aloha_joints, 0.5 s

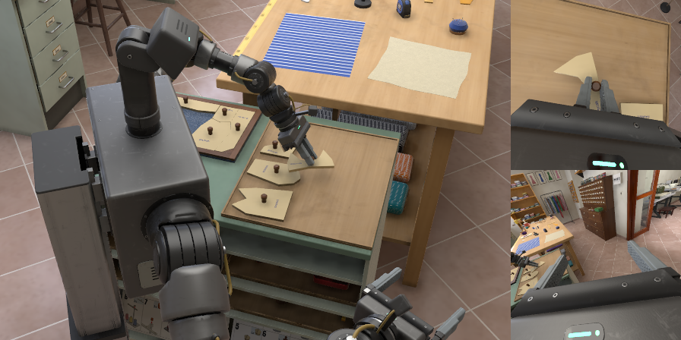R joints -9 56 64 136 -67 9 -86, 424 -439 1248, 87 46 -14, 47 -88 1, 110. L joints 62 65 -83 103 -38 -9 -103, 549 353 888, 44 -38 -81, -64 -77 1, 17. Torso joints 789. Base. Camera -38 -1000 2087, 22 73 -65, 96 -30 0
[1.074, 1.130, -1.442, 1.792, -0.667, -0.165, -1.796, 0.15, -0.159, 0.980, 1.111, 2.374, -1.169, 0.151, -1.506, 1.00, 0.789, 0.000, 0.000, 0.000]

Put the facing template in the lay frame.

[0.907, 1.379, -1.414, 2.021, -0.543, -0.606, -1.234, 0.00, -0.159, 0.980, 1.111, 2.374, -1.169, 0.150, -1.505, 1.00, 0.789, 0.000, 0.000, 0.000]
